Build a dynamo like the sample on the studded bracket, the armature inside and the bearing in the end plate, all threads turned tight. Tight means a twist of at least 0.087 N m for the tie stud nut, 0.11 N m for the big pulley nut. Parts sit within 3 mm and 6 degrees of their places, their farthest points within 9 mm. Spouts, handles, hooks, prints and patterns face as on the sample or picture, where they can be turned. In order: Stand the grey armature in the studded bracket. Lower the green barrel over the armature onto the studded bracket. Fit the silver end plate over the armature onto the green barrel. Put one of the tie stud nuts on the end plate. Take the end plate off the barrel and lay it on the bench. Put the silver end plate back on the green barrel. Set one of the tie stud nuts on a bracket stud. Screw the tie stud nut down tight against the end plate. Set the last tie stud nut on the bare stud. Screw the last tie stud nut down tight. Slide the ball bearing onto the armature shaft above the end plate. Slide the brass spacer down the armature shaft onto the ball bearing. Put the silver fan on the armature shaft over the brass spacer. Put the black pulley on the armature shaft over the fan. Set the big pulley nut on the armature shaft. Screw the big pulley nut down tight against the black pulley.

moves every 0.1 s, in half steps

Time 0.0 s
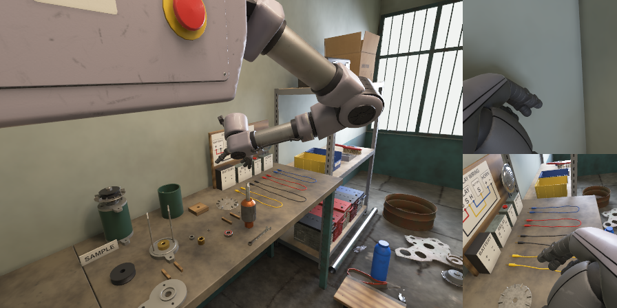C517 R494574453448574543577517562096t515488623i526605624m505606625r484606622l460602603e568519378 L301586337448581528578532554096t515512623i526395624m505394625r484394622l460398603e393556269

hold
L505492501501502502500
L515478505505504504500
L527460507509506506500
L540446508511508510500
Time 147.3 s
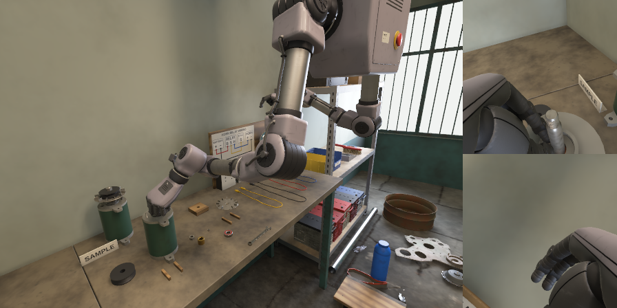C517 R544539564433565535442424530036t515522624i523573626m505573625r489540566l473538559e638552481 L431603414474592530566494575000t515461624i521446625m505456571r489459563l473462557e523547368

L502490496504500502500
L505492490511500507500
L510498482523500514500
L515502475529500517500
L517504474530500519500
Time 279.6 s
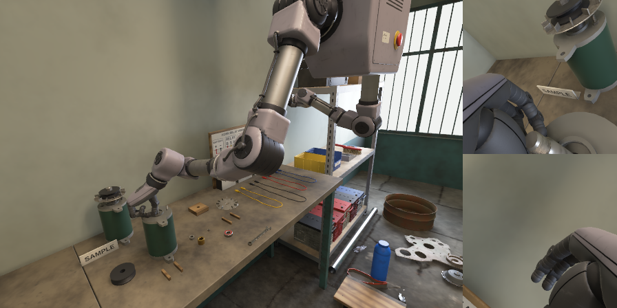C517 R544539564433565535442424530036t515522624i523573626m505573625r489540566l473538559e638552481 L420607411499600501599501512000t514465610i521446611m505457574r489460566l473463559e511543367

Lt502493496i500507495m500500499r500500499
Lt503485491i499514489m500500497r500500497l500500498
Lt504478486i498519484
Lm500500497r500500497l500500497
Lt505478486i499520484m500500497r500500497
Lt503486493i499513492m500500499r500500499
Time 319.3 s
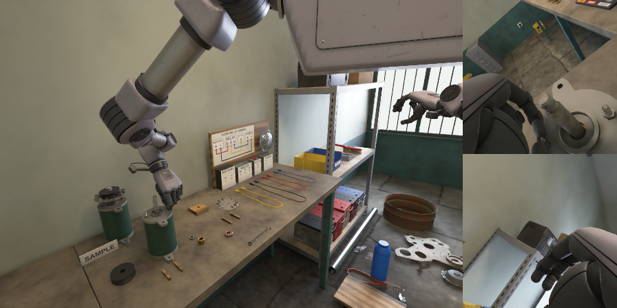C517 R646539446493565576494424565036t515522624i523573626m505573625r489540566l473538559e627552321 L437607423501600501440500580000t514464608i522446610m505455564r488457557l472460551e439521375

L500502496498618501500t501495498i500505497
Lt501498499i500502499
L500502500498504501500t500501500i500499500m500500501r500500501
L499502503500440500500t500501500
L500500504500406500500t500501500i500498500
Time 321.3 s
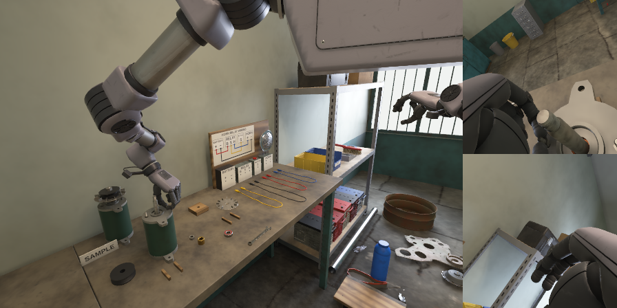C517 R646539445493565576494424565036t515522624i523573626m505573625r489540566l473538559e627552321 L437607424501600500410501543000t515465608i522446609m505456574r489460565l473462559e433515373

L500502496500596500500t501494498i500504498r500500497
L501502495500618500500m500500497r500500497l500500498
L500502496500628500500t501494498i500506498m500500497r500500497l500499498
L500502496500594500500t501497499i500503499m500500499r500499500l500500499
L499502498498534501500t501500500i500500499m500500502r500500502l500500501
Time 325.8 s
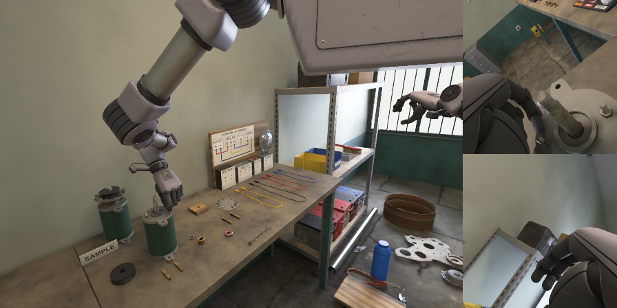C517 R646539445493565576494424565036t515522624i523573626m505573625r489540566l473538559e627552321 L437607424501600500432501573004t515467608i522440610m505456573r489460565l473462558e440522376

L499502503500426500500
L495500503500408500500t500495500i500504500m500500501r500500501l500500501
L495498503500428500500i499505500
L501498502500464500500t500495500i499505500
Lt500501500i499506500
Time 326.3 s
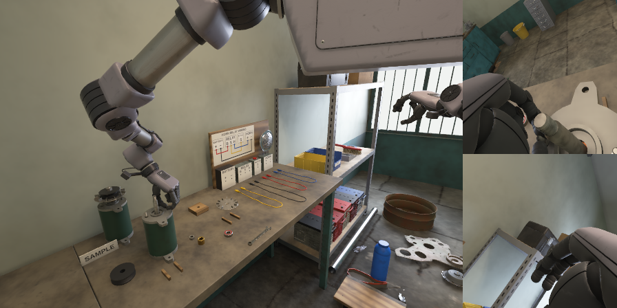C517 R646539445493565576494424565036t515522624i523573626m505573625r489540566l473538559e627552321 L437607424500600499404500528000t515464609i522444610m505456574r489460566l473462559e432513372

L502502499502512499500t501498498i500504497m500500499r500500499
L502502499502536499500t501497498m500500498r500500498l500500498
L501502497501566502500t501496498m500500497r500500497
L502502496501596502500m500500497l500500497
L501502495498620501500t501495498i500504498m500500497r500499498
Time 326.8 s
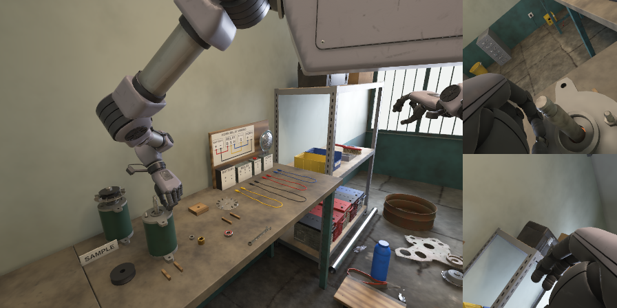C517 R646539446493565576494424565036t515522624i523573626m505573625r489540566l473538559e627552321 L437607423500600501432499573000t515464608i522445609m505456571r489460563l473462557e438520374

L500502496498626501500t501494498i500505498m500500497r500499498l500499498
L501502497498592501500t501497499i500502499m500500499r500500499l500499500
L501500497498534501500t500501500i500501500m500500502r500501501l500500501
L500502500498468501500i500499500
L499502503501416502500t500501500
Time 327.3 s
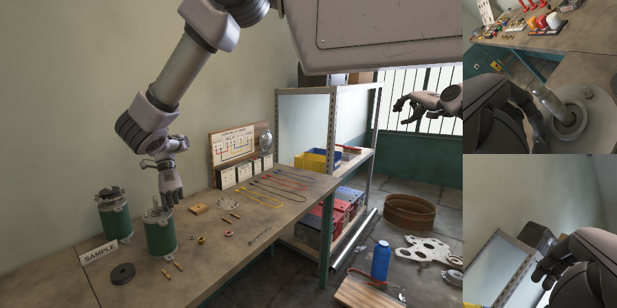C517 R646539445493565576494424565036t515522624i523573626m505573625r489540566l473538559e627552321 L437607423500600500460500592000t515465608i522445609m505456571r489460563l473462557e445528376

L499502503501384502500t500501500i500498500
L498500504500372500500t500502500i500498500
L498498504501392497500t501498500i500501500m500500503r500500503l500501503
L498498504501426497500t501494498i500504498m500500501r500500502l500500501
L498498501502464499500t501493498i500505498m500500499r500499499l500500499
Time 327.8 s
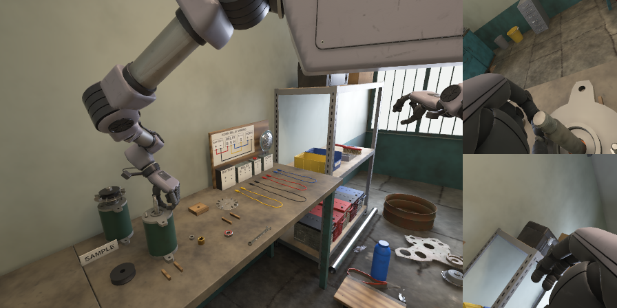C517 R646539445493565576494424565036t515522624i523573626m505573625r489540566l473538559e627552321 L437607424500600499405500530000t516464608i522444609m505456573r489460565l473462558e433514372

Lt501496499i500503499m500500497
L502500499502512499500r500500497l500500498
L502500499499534498500t501495498i500504498m500500498r500500498
L503502498500564500500i500505497m500500498r500500498l500499498
L502502496500596500500t501494497i500506497m500500498
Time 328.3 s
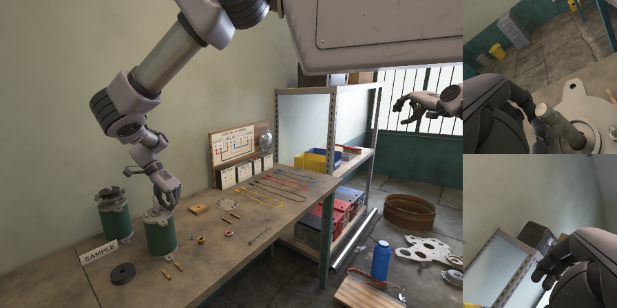C517 R646539446493565576494424565036t515522624i523573626m505573625r489540566l473538559e627552321 L437607424500600501418500557000t515464608i522445609m505456569r489459561l473462555e435517373

L501502495500618500500t501493497i500507497m500500498r500499498
L501502495498624501500t501492496i499507496m500500498l500500499
L501502497498592501500t501496498i500504498m500500499
L501502497498536501500t501500500i500499500m500500501r500501501l500500501
L500502500501470502500t500501500l500500501
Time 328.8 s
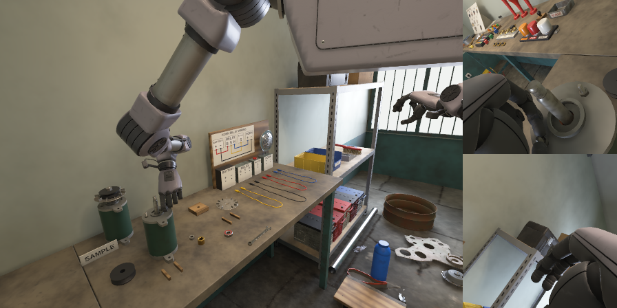C517 R646539446493565576494424565036t515522624i523573626m505573625r489540566l473538559e627552321 L437607423500600500473500596000t515464608i522445609m505456567r488459560l473461555e446529376

L501502502501416502500
L499500503500386500500t500502500i500498500
L498500504499376498500t500502500i500498500
L497498502499392498500t501499500i500503500m500500506r500501506l500501505
L497498502499426498500t500499500
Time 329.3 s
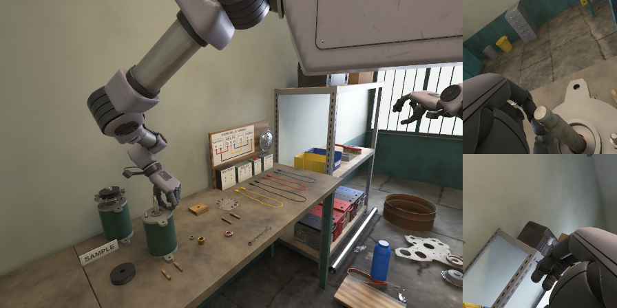C517 R646539445493565576494424565036t515522624i523573626m505573625r489540566l473538559e627552321 L437607424499600499407500537000t515466608i522444609m505456571r489460564l473462558e434516373

L499498503502462499500i499504500
L499500503502488499500t500498499i500501499
L500500500502512499500t501495499i500503498m500500499r500499498l500500498
L500500500500534500500m500500497r500500497
L501502497500564500500i500504498r500500497l500500497
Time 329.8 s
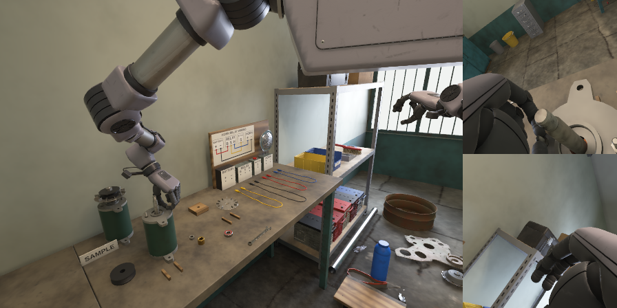C517 R646539445493565576494424565036t515522624i523573626m505573625r489540566l473538559e627552321 L437607424500600500409500542000t516464608i522445609m505456572r489460564l473462558e433515372

L502502496500598500500t501496498i500505498m500500497r500500497
L501502495500618500500t501495498m500500497l500500498
L501502495498626501500t501494497i500506497m500500497r500499498l500499498
L500502496498594501500t501497499i500503499m500500499r500500499l500500499
L501502497498534501500t501500500i500499500m500500502r500500501l500500501
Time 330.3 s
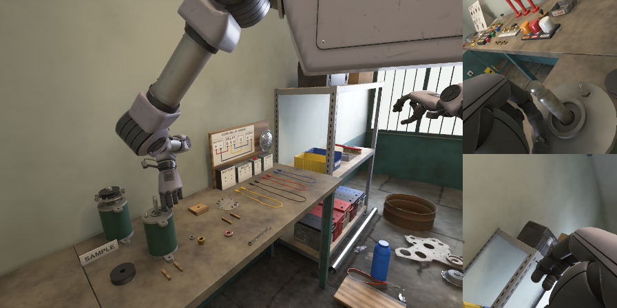C517 R646539445493565576494424565036t515522624i523573626m505573625r489540566l473538559e627552321 L437607423501600500476500597000t515464608i522445609m505456568r489459561l473462555e446528375

L500502500501468502500
L499502503501416502500t500501500i500498500
L498500501500410500500t500502500
L498498501499446498500t500502500i500498500
L500500500499482498500t500502500i500497500m500500501r500500501l500500501
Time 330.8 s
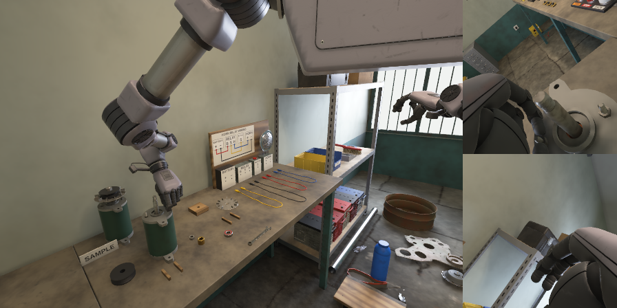C517 R646539445493565576494424565036t515522624i523573626m505573625r489540566l473538559e627552321 L437607423500600500433500574002t516466608i522442609m505456571r489460562l473462557e440522375

Lt500501500m500500502r500500502l500500502
Lm500500503r500500503
L500500500500474500500l500500502
L501500502500426500500
L497500502500408500500t500496500i500503500m500500501r500500501
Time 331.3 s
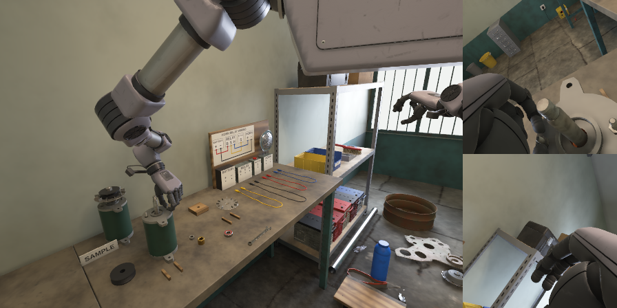C517 R646539445493565576494424565036t515522624i523573626m505573625r489540566l473538559e627552321 L437607424500600500413500549004t515467608i522440609m505456574r489460565l473462559e437519374

L497498502502430499500t500495500i500505500
L499498503502464499500
L501500502502488499500t500501500i500505500
L502502499500514500500t500500499i500502499
L502502499500536500500t501497498i500504498m500500498r500500498l500500499
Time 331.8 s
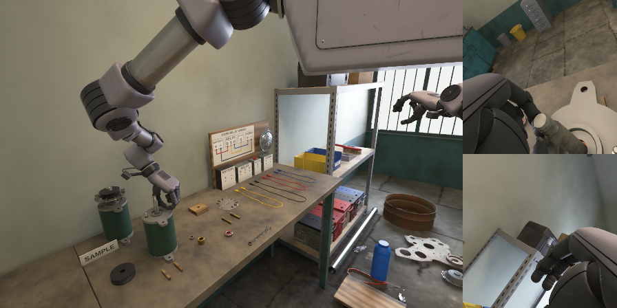C517 R646539445493565576494424565036t515522624i523573626m505573625r489540566l473538559e627552321 L437607424500600500406500534000t515465608i522445609m505456574r489460566l473462559e432513372

L502502499500566500500i500503498m500500497r500500497l500500498
L502502496500598500500t501495498m500500497l500500497
L501502495500618500500i500504498m500500497r500500498
L501502495498628501500t501495498r500500498l500500498
L501500497498594501500t501497499i500502499m500500499r500500499l500499500
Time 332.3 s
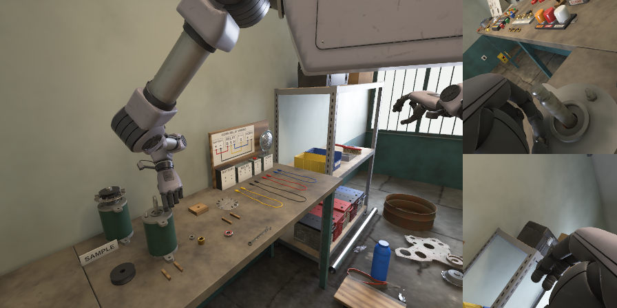C517 R646539446493565576494424565036t515522624i523573626m505573625r489540566l473538559e627552321 L437607423501600500469500595000t515465608i522445609m505456570r489460562l473462556e444526376

L502500499498534501500t501500500i500500501m500500502r500500501l500500501
L500502500500470500500t500501500i500499500m500500502
L499502503500416500500
L498500504500384500500t499502500i500498500
L498500504500374500500i500498500
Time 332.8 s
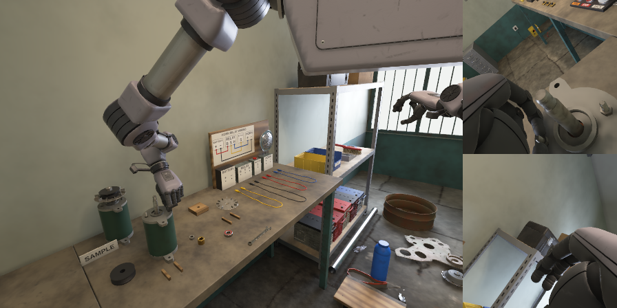C517 R646539446493565576494424565036t515522624i523573626m505573625r489540566l473538559e627552321 L437608424500600500426499567001t515466608i522444609m505456572r489460563l473462557e440523375

L498498504499390498500t501495499i500504499m500500502r500500502l500500502
L497498502499426498500t501493498i500506497m500501500r500500501l500500501
L499498503502462499500i500505498m500500498r500500498l500500499
L500500500502490499500t501496499m500500497l500500498
L502500499502514499500t501496498m500500497l500500498
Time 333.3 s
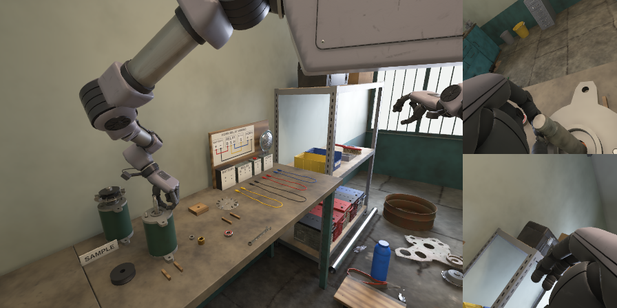C517 R646539445493565576494424565036t515522624i523573626m505573625r489540566l473538559e627552321 L437607424500600500404500529000t515464608i522445609m505456570r489460562l473462557e432513371

L502502499500534500500t501495498i500505498r500499498l500499498
L502502499500564500500t501494497i500506497m500500498
L502502496500596500500
L501502495500620500500t501492497i499507496m500499498r500500498l500500498
L501502495498628501500
